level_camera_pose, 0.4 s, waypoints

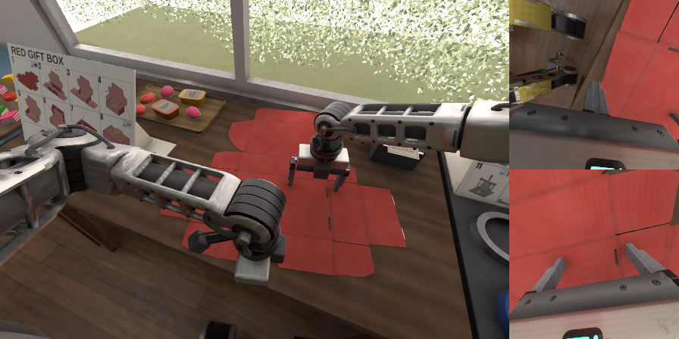R 158 486 366, 0 100 0, 99 0 -15, 110. L 3 447 141, 0 100 0, 14 0 99, 0. Base. Head 8 50. Camera 501, 0 76 65, 100 0 0
R539621341500600500599500485110 L501612285500600500514500599000 B500500500 E500500

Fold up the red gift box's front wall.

R539626341500600500599500485110 L501613285501600500514500599001
